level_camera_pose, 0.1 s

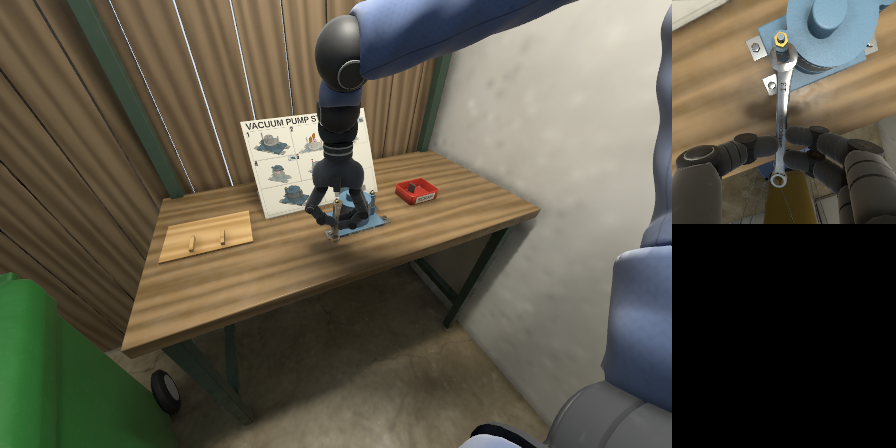R 5 373 457, 0 100 -2, 100 0 -6, 5, tips 0 -18 160, 15 10 159, -15 10 159. Base. Head -13 39. Camera 473, 0 63 77, 100 0 0
R501593364500600498600500494005t500500500i500500500m500500500 B500500500 E500500

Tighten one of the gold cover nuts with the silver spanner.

R502592365490599499599510494000t500504497i500498499m500497498
